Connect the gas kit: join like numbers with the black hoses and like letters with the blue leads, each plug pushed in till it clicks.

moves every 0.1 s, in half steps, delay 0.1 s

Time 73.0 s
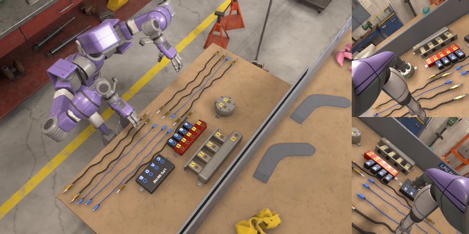C557 R434851475500600500584500446096t515488623i521606624m504606625r487607622e356829446 L482833546500600500416500554096t515512623i521394624m504394625r487393622e477813628

hold
Lm500502500
Li498500500m500519499r500511501
Li496500500m500544485r500542494
Li495500500m501556462r502564467
Lm502543456r503553448
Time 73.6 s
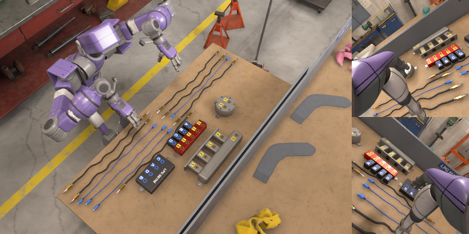C557 R434851475500600500584500446096t515488623i521606624m504606625r487607622e356829446 L482833546500600500416500554087t515512623i518395624m504426619r487420621e477813628

Li498500500m502520467r503526454
Lm501505486r501504475
Lm501501493r500500491
Lm500500495r500499496
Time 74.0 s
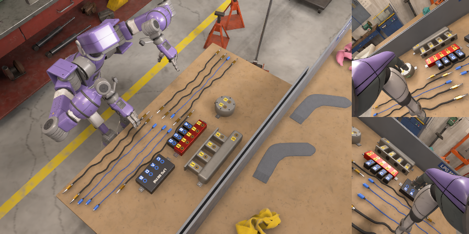C557 R434851475500600500584500446096t515488623i521606624m504606625r487607622e356829446 L482833546500600500416500554071t515512623i516395624m506457579r490460569e477813628

Rm500498500
Ri498500500m500481499r500489501
Ri496500500m500456485r500458494
Ri495500500m502444462r502436467
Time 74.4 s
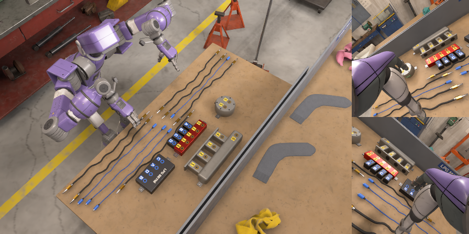C557 R434851475500600500584500446096t515488623i520606624m504595625r487601622e356829446 L482833546500600500416500554072t515512623i516395624m506457574r490459566e477813628

Ri496500500m502457456r503447447
Rm502480467r502475456
Rr501495477
Rm500498493r500499493
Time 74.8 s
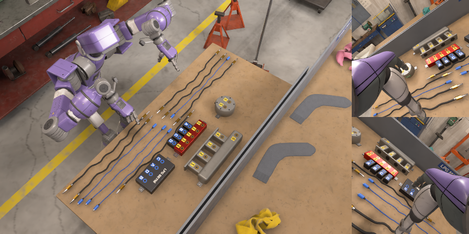C557 R434851475500600500584500446072t515488623i516605624m506544580r490540573e356829446 L482833546500600500416500554072t515512623i516395624m506457574r490459566e477813628

Rm500500495r500500495
R500494500r500501496 L500494500e506508492
R500478500e512502501 L498478500e513512483
R500460500e520498501 L498460500500500498500e515506473
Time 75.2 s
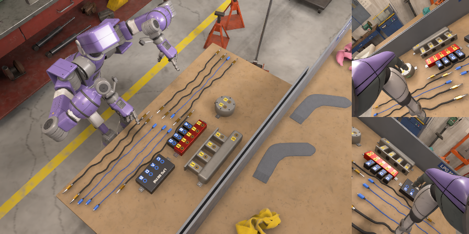C557 R434849475500600500584500446072t515488623i515605624m506543574r490540567e356829446 L482832546500600500416500554072t515512623i516395624m506457574r490459566e478814627

R498450500498500498500e518486503 L500448500e513496471
R498448502e512474505 L500448502e509490474
R500456502500500500500e508470504 L500456502500500500500e505486480
R500464500e506472506 L500464500e503484484
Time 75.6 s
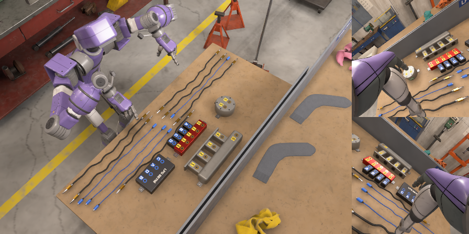C557 R433838476501600499584498446072t515488623i515605624m506543574r490540566e359826447 L482821546501600499416501554072t515512623i516395624m506457574r490459566e480813621

R500468498e502476506 L500468498e501488482
R502476498e496474506 L502476498e499492486
R502494500502500502500e498490504 L502496498502500502500e501508486
Le503514488
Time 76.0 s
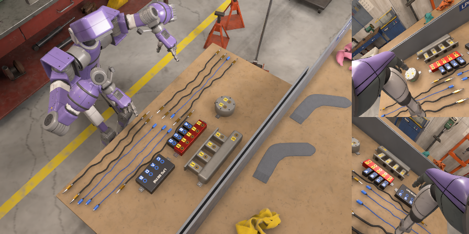C557 R434832475501600500584499446072t515488623i515605624m506543574r490540566e360820448 L482815546501600499416501554072t515512623i516395624m506457574r490459566e480810618

hold
R500498500
L500496500
B499500499
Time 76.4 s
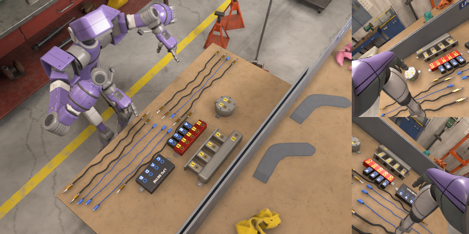C557 R434833476500600501584500446072t515488623i515605624m506543574r490540566e360821448 L482816546500600500416500554072t515512623i516395624m506457574r490459566e481812617

B490501492
B475502481
B461503470
B457503467
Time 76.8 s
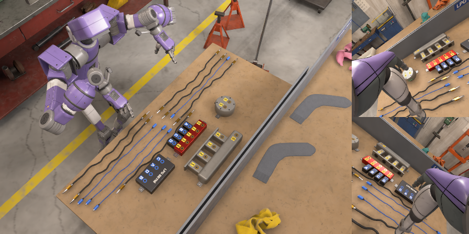C557 R426834476499600501582501443072t515488623i515605624m506543574r490540566e353821451 L477816545499600501418499557072t515512623i516395624m506457574r490459566e478812616

B461503470
B476502481
hold
hold
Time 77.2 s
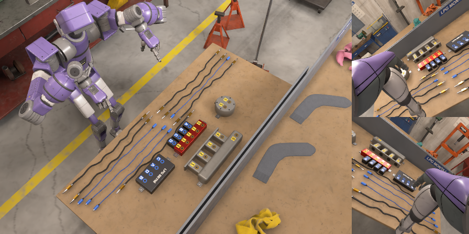C557 R405832482501600500578500437072t515488623i515605624m506543574r490540566e330821463 L461815547501600500422501563072t515512623i516395624m506457574r490459566e469812616

hold
hold
hold
hold
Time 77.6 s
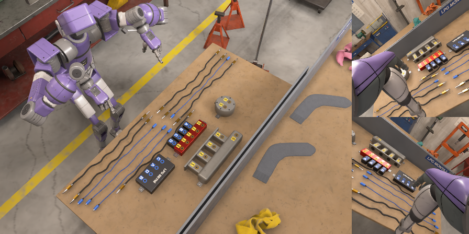C557 R407833481500600500578500437072t515488623i515605624m506543574r490540566e330821462 L463815546500600500422500563072t515512623i516395624m506457574r490459566e469812616

hold
hold
R500500502502500500500
R502502508506500500500
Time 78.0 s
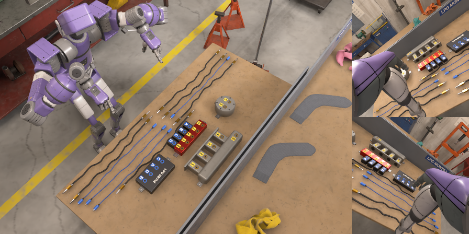C557 R407833481500600501578501437072t515488623i515605624m506543574r490540566e330821462 L463815546500600500422500563072t515512623i516395624m506457574r490459566e469812616

R503508512512500499500
R505512520518500497500
R507514528526500497500
R508514536534502497500
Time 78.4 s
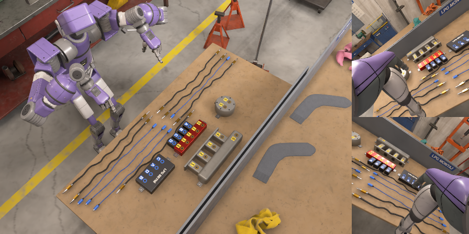C557 R407835485501599511578506438072t515488623i515605624m506543574r490540566e330822462 L463815546500600500422500563072t515512623i516395624m506457574r490459566e469812616

R508514544540502498500
R508512552548504498500
R507506558556506500500
R507498562562508501500e494520502
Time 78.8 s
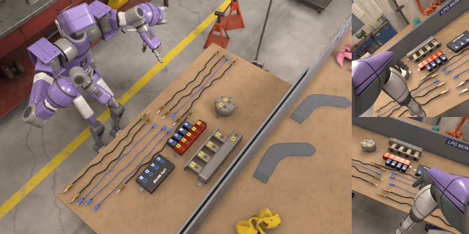C557 R409837497503590543576525441072t515488623i515605624m506543574r490540566e330826463 L463815546500600500422500563072t515512623i516395624m506457574r490459566e469812616

R505490566570510503500e492522504
R503478564578512507500e492528504
R505464560584514510500
R506450552589518514500
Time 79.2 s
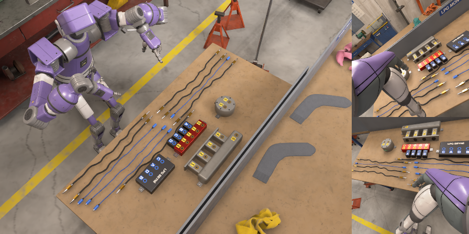C557 R410833513505556583570557457072t515488623i515605624m506543574r490540566e329831463 L463816546500600500422500563072t515512623i516395624m506457574r490459566e469812616

R504436540597520520500
R505424522603520527500
R508414500605518531500
R513408475613518535500
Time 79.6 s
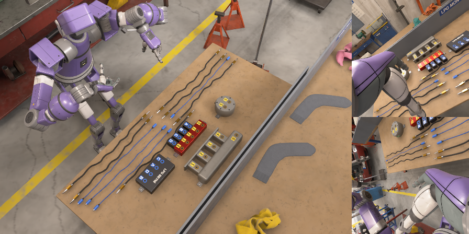C557 R412815520516489598554584501072t515488623i515605624m506543574r490540566e327839465 L463815546500600500422500563072t515512623i516395624m506457574r490459566e469812616

R514410447618516541500
R516418417622512545500
R517432389626506546500
R518454365628502546500
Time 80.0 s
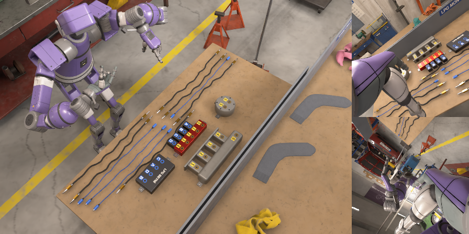C557 R416794505540426554532567568072t515488623i515605624m506543574r490540566e323847467 L463815546500600500422500563072t515512623i516395624m506457574r490459566e469812616

R515480346630496546500
R511508334632492544500
R506536328636490540500
R503556344623498531500e469530523
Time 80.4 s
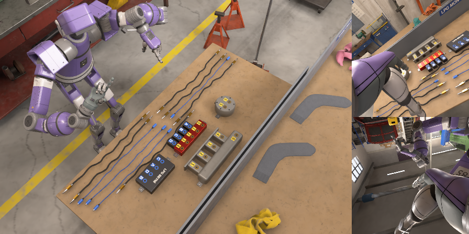C557 R420792468568429479518488598072t515488623i515605624m506543574r490540566e318855472 L463815546500600500422500563072t515512623i516395624m506457574r490459566e469812616

R505558386587518526500e471520519
R509554436547534530500e475514517
R506562450528536539500e479512513
R494584418538534546500
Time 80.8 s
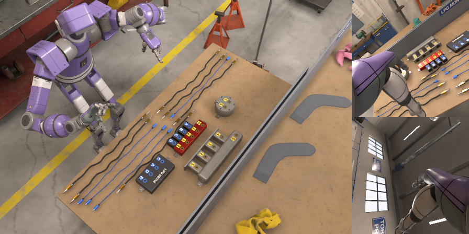C557 R422805445572469438539444573072t515488623i515605624m506543574r490540566e311859476 L463815546500600500422500563072t515512623i516395624m506457574r490459566e469812616

R471606377556534546500
R448614366566534543500e480496505
R429620375572534539500e482498507
R416618398573532533500e484498507
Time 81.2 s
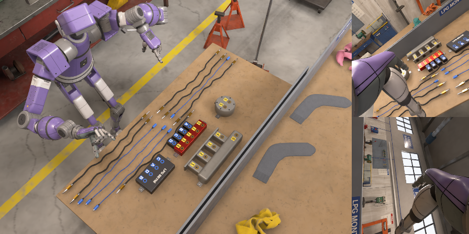C557 R414831419556522421572440534072t515488623i515605624m506543574r490540566e306859477 L463815546500600500422500563072t515512623i516395624m506457574r490459566e469812616

R407612418571532529500e484498507
R408602442565530525500e486498505
R408594460563530521500e486498503
R409584478559528519500e486498503
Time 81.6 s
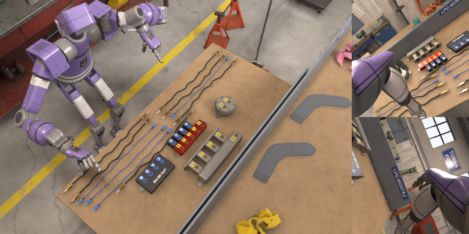C557 R393856404530570435586450487072t515488623i515605624m506543574r490540566e303858479 L463815546500600500422500563072t515512623i516395624m506457574r490459566e469812616

R410574490557526519500e488496503
R422560501549522514500e490494502
R430552507546520512500e488494501
R435544513542518512500e490494502
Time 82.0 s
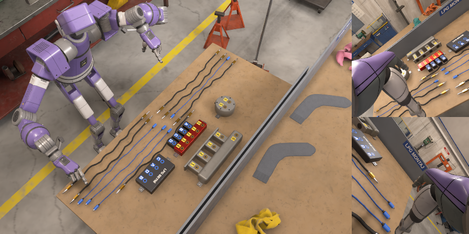C557 R374872403512593465585472455072t515488623i515605624m506543574r490540566e299858480 L463815546500600500422500563072t515512623i516395624m506457574r490459566e469812616

R441534515538516510500e492494502
R451526516532514507500e494494500
R461520514526512507500e494496500
R469514513522508507500e496496500
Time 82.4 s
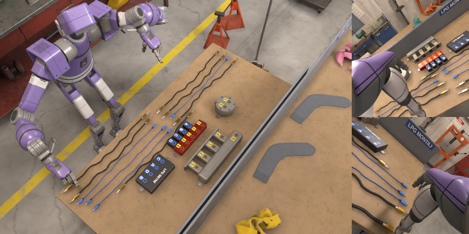C557 R362879407503599489580491441072t515488623i515605624m506543574r490540566e297857480 L463815546500600500422500563072t515512623i516395624m506457574r490459566e469812616

R477512511516506505500
R486506507510504502500
R492504504
hold
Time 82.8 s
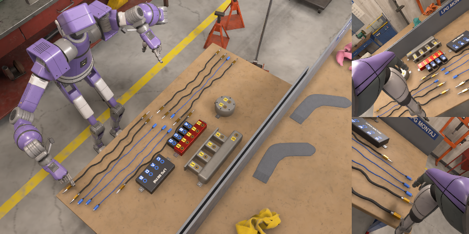C557 R358882410500600500578500437072t515488623i515605624m506543574r490540566e297856480 L463815546500600500422500563072t515512623i516395624m506457574r490459566e469812616

hold
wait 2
Rt500502501i500493502 L500514498498504502500t500498501i500502501e499502514
R500502500t500507502i500487502 L500532494496508504500t500493501i500507501e499502532
R500504498t500512501i500484498 L503556488492512508500t500488501i500511501e498512550
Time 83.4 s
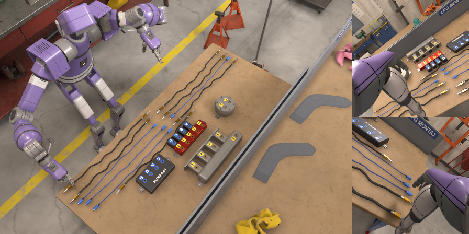C557 R358882410500600500578500437071t515488623i515604624m506543574r490540566e296856480 L463816545500600500423500564071t515512623i516395624m506457574r490459566e469812617

R500504496t500513501i500488495 L501576484490516510500t500486501i500512501e498532552
R500506496t500510499i500490488 L499592480490520510500i499513492
R498508496t500506497i500489484 L499602478490520510500i500513487
R498508496t500507492i501489488 L497604476492516510500t500499497i501512483
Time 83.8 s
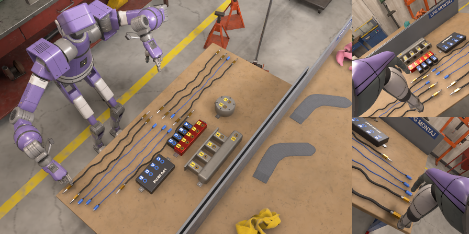C557 R358883409500600500578500437047t515502625i516585620m506543574r490540566e297856480 L462832542493600494431500572049t515497626i515410625m506457574r490459566e468819627

R498508494t500510484i501490493 L493604474494512508500t500496494i501510489
R498510494t501510485i502490499 L489604470496508504500t500490486i501510495
R498510492t501511489i501495500 L485602465498504500500t500489484i501510499
R498512492t501511495i500495500 L480598461502498496500t501490487i501505500e497542470
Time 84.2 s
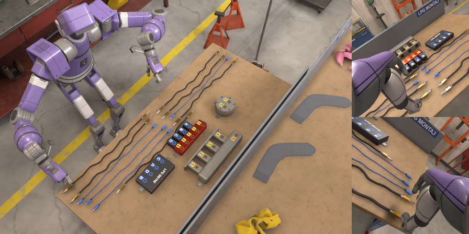C557 R357884408500600500578500437029t516514611i517572608m506543574r490540566e297857480 L461854536487599491438500579035t516491620i516425608m506457574r490459566e467831630

R496512492t501511499i500498500 L476594459504492494500t501491494i501504500
R496512492t500505499i501491497m500500499r500500499 L470592453506486492500t501491498i500502500
R498512492t500497500i500499500m500500501r500501500 L466584448508482490500t500496499
R498512492t500501500m500500501r501500500 L462572444509480488500t500498500
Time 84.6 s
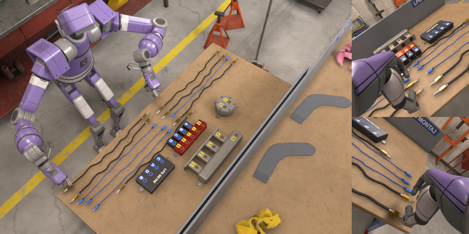C557 R357887406500600500578500437015t517525607i517566608m506543574r490540566e298857480 L456875527491599493434499576019t517479607i517432608m506457574r490459566e466841620

R496510492502502500500r500500501 L462558448509480488500t500498500
R498508496 L470540461508484492500t501497500
R500504498500500500500t501508497i502491496m500500498r500500499 L479524473504488494500t501496498i501505498m500500499r500500499
R500502498t501501500i500501500m500501500r500500499 L491510486t500498500i500501500m500500501r500501500e493500474
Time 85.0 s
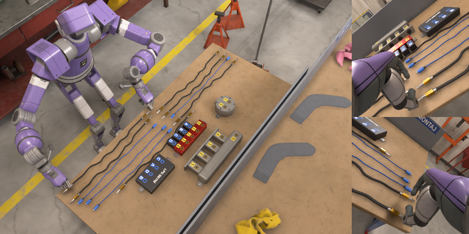C557 R356889405500600501577500437014t517526607i517567608m506543575r490540566e299858480 L449888516499600499425500566016t517475607i517433608m506457574r490459566e462850602

L496504496t500499500m500500501
Rt500497501i499505502m500500501 Li500498501m500500501
Rr500500501 Li500499500
R500504502t500502500i500498500 L500504502t500498500i500502500r500499500
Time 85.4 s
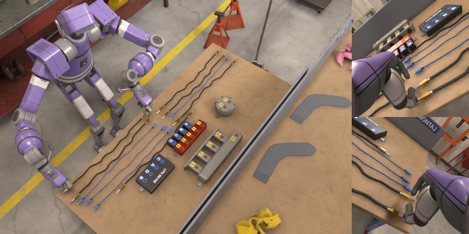C557 R356890405500600500578500437013t518528606i518567608m506544574r490540566e299858480 L448890515500600500423501564013t517473607i517434608m506457575r490460566e461850599

R503526512t500506498i501494498m500500499r500500499 L500526506t500497499i500503499m500500499
R507550520t500502500i500498500m501500500r499500500 L500550510t501491497i502510496m500500497r500499498
R507572526t500506498i501494498m500500499r500500499 L497570512t500498499i500503499m500499500r500500499
R507574522t501512495i502488494m500500497r500500497 L498576510500500500500t501492497i501507497m500500498r500500498
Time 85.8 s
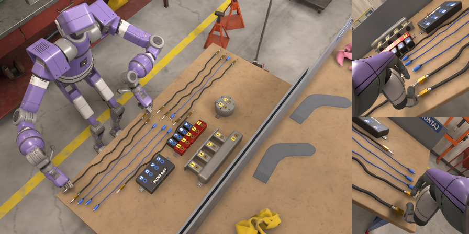C557 R357895407500600500578500437008t518531605i518563607m506543574r490540565e299860482 L447895516500600500423500564008t517470606i518437607m506457573r490459566e460853601

R505552514t500498501i500501501m500500501r500500501 L500566508t500504502i499495502m500500502r500500501e491524512
R502528506r500500501 L500548504e494514506
R500512500m500500502 L500524500500500500500
R500510500 L496508502
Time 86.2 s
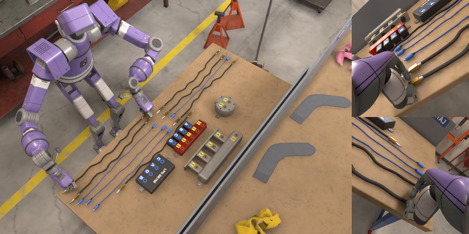C557 R358906410500600500578500437004t518533605i518561607m507543574r490540565e299866486 L447909517500600500423500564006t518468606i518438607m506457574r490459565e458858603

R500510500t500499500 L487506511
R500510500 L479502515
R500510500 L472500493
R500510500t500503500i500497500 L473502471t500497500i500502500
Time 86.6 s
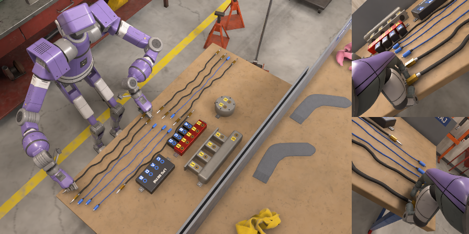C557 R358909410500600500578500437009t517529606i518564608m506543574r490540566e299866486 L445910519500600500423500564010t518471607i518435607m506457574r490459566e458859604

R500512498t500505500i500495500 L481506469t500495500i500505500
R500512500i500495500 L489508481
R500506500i501495500 L496506494i501504501
Rt500502500i501495500 Li500504501
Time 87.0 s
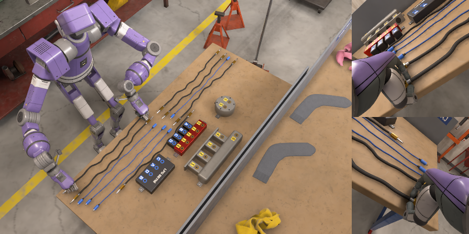C557 R358911410500600500578500437004t518533606i518560608m506543574r490540566e300867486 L441911514500600500423500564004t517467606i518439607m506457574r490459566e455861598

R500504500i501495500 L498506500t500499500i500504501
Rt500503498i500496498 Lt500502500i499500500
Rt502514491i503486491m500500498r500500498 Lt501491495i502509495m500500498r500500499
Rt503525482i505477481m500500497r500500497 Lt503481488i504518488m500500497r500500497
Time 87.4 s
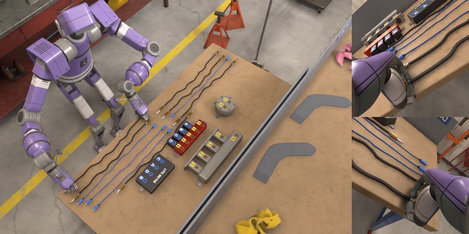C557 R358911410500600500578500437001t518534607i519557608m506543574r490540566e300867486 L441911513500600499423501564002t517466606i518442608m506457574r490459566e455861598

R500498500t504527480i506475480m500500497 L498500502t504474482i506524482m500500497
R500492500t504526482i506476482m500500497r500500497 L498494500t503475482i505523483m500500497r500500497
Rm500500497r500500497 L500494500t503476484i505521485m500500497r500500497
R500496500m500500497 Lt502480488i504518489m500500497
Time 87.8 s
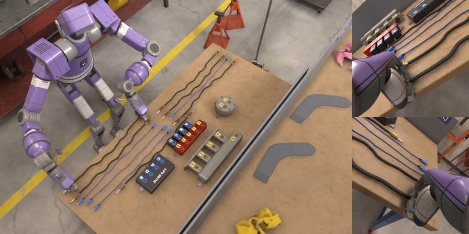C557 R358911410500600500578500437000t519537604i519555606m506543571r490540563e299867486 L440911514500600500423500564000t518463604i519444605m506457571r490459563e455861598

Rt503526482i506475481m500500497r500501497 Lt502484491i503516491m500500497r500500497
Lt501488494i502513494m500500497r500500497
Rm500500497r500501497 Lm500500497
R500498500502500498500 L500498500498500502500m500500497r500499497
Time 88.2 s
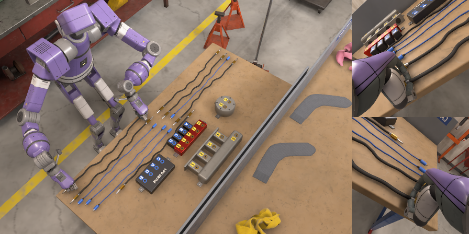C557 R358910410500600500578500437000t518537605i519555607m507543567r490541559e299867486 L440910514500600500423500564000t518463605i519444607m506457567r490459559e455861598

R500494500506500494500 L500494500494500506500i501513493
R500490500512500491500m500501498r500501498 L500490500488500509500e507496520
R502488502517500487500 L498488498483500515500m500499499r499499499e509496530
R502484502523500481500 L498486496477500519500e506502540
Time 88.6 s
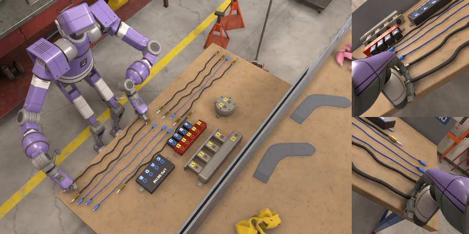C557 R358909410504600505578500437000t518537605i519555607m507544565r490542557e300866485 L440909513496600495423500564000t518463606i519444607m506457564r490458556e456861600

R502482504527500477500 L498484496473498523500e506506548
R504482506529500477500 L496482496471498523500e502506546
R506480508529500477500 L494478494471498523500
R510478508529500477500 L492476490471500525500
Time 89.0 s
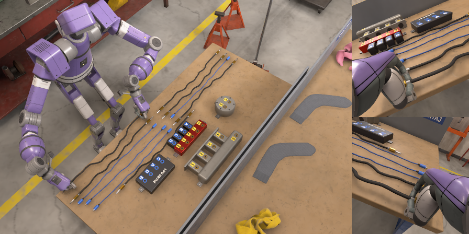C557 R359905412519595524578500437000t518537605i519555607m507544563r490542556e304865482 L439906512481595477422500563000t518463606i519444607m506456563r489457556e457862609

R513478513527500477500 L493478488471500525500
R523478517527500477500 L497480486473498523500
R535478520527502479500 L503480482473496521500
R553480526523506481500 L513480475475494519500
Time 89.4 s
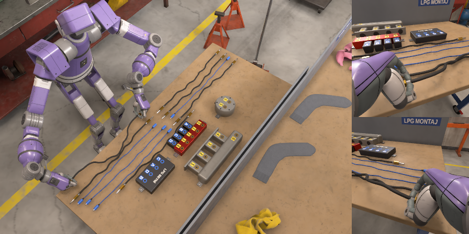C557 R363900415535584543578500437000t518538605i519555607m507544563r490542556e308863479 L437900508466584458422500562000t518463606i519444607m506456563r489457556e456864617

R571480531521508483500 L521480471477492517500
R583480534519508483500 L525480467479490515500e496508494
R590480538517510483500 L528482461481490513500
R592482540517512485500 L530480457481490511500
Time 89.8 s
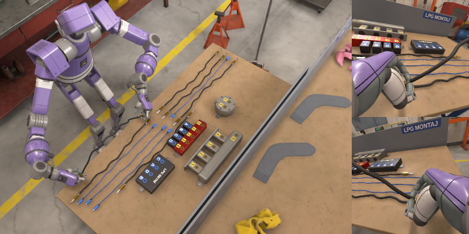C557 R378895422547570553574500433000t518538605i519555607m507544563r490542556e313868481 L441895502458570442419500558000t518463606i519444607m506456563r489457556e454866618

R590482538515512485500 L528480457481488511500
R594482540515512485500 L526480455481488511500
R592480542515512485500 L526482455482488509500t502485492i503514492m500499499r500499500
R592480542515512483500 L526482455482486509500t502487493i503513493
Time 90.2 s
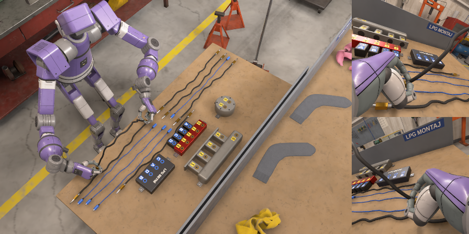C557 R398891431559558556568501427000t518538605i519555607m507544563r490542556e320875486 L447891492458558430414500552000t518463606i519444607m506456563r489457556e452869613

R592482542513512483500 L524482455482486509500t502485492i503514492
R581484536511510484500 L522484461484490507500t502482489i503517489e481514469
R571486531511510486500 L519484467486490507500t502485492i503514492e485510473
R551488522506508490500 L513488477490492506500t502487493i503513493
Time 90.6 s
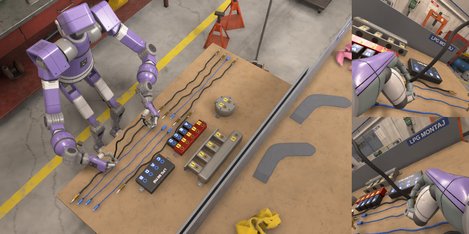C557 R418886440570545556562500422000t518538605i519555607m507544563r490542556e328881492 L452886482461545420410500544000t518463606i519444607m506455562r489457556e448873606

R533494515504504494500 L507494484494496504500
R516496507 L504496492496498500500
hold
hold
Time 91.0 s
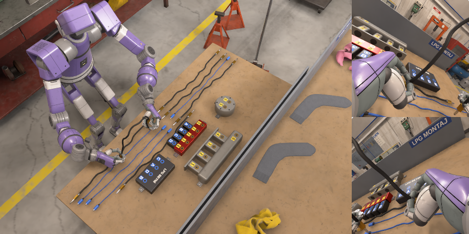C557 R426884443574539555559501420000t518538605i519555607m507544563r490542556e333883495 L454884478462539416409500541000t518463606i519444607m506455562r489457556e446875603

hold
hold
B502501500
B509505500
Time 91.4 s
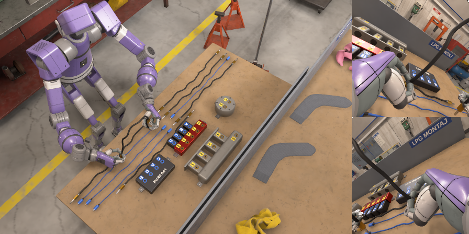C557 R426884443574539555559500420000t518538605i519555607m507544563r490542556e333883495 L454884478463539416409500540000t518463606i519444607m506455562r489457556e446875603

B520512500
B532518501
B543524501
B549528501
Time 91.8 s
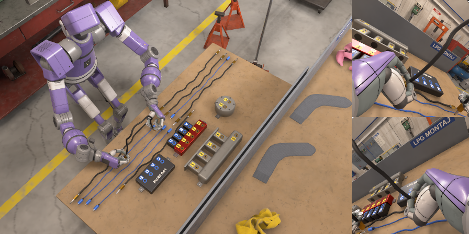C557 R434884442574539555559500420000t518538605i519555607m507544563r490542556e342883493 L463884477463539416408500540000t518463606i519444607m506455562r489457556e454875602

B554531500
L502500500 B554531500
B552530501
B546526501
